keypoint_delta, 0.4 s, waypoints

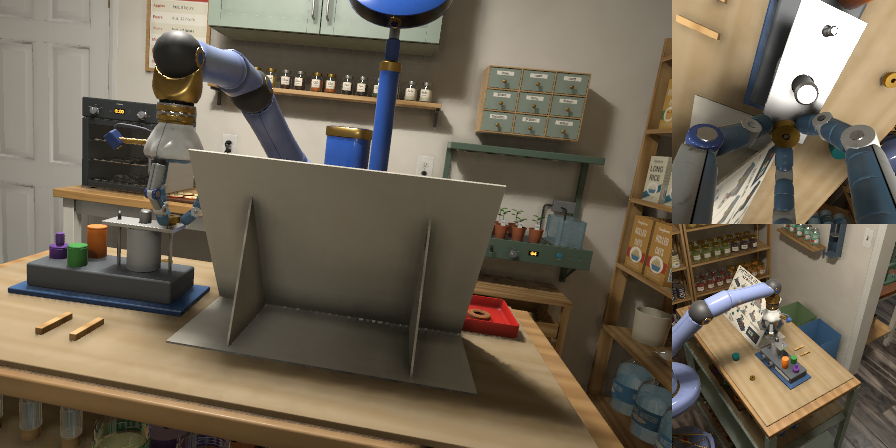R -255 157 762, 0 100 0, 26 0 97, 27, tips 0 -21 146, 19 11 147, -19 11 147. Base. Camera 313, 2 18 98, 99 -11 0

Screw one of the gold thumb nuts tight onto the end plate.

R500500500505500519495500480t500507498i490494496m511494496 B500500500
